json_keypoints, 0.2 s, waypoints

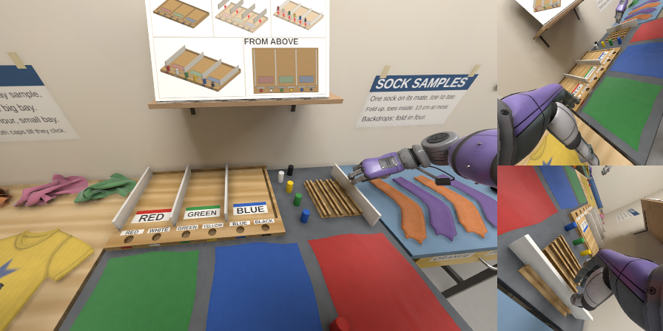R 390 -608 95, 46 -20 -86, 40 92 0, 21, tips 16 29 124, 23 65 126, 6 64 125, -10 40 66. L 400 300 202, 0 0 -100, -64 77 0, 96, tips 15 12 123, 21 -106 124, 4 -106 125, -13 -107 122. Base. Head -28 36. Camera 175 -41 491, 71 -38 -59, -47 -88 0
{"right": {"points": [334.2, -584.0, 198.3, 381.6, -626.9, 94.7, 398.0, -589.1, 94.7], "thumb": [15.5, 28.7, 124.3], "index": [23.5, 65.2, 125.9], "middle": [5.9, 64.5, 125.4], "ring": [-10.1, 40.3, 66.0]}, "left": {"points": [399.7, 300.3, 322.5, 362.7, 344.7, 202.3, 437.1, 255.6, 202.6], "thumb": [15.0, 12.0, 123.1], "index": [21.1, -105.7, 124.2], "middle": [4.0, -106.2, 125.3], "ring": [-12.5, -106.9, 121.5]}, "base": [0.0, 0.0, 0.000], "head": [-0.487, 0.630]}

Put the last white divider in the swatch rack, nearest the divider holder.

{"right": {"points": [334.4, -583.5, 193.1, 381.8, -626.4, 89.5, 398.1, -588.7, 89.5], "thumb": [15.6, 28.1, 124.3], "ring": [-10.0, 40.4, 65.5]}, "left": {"points": [399.5, 300.2, 322.3, 362.6, 344.6, 202.1, 436.9, 255.5, 202.4]}}
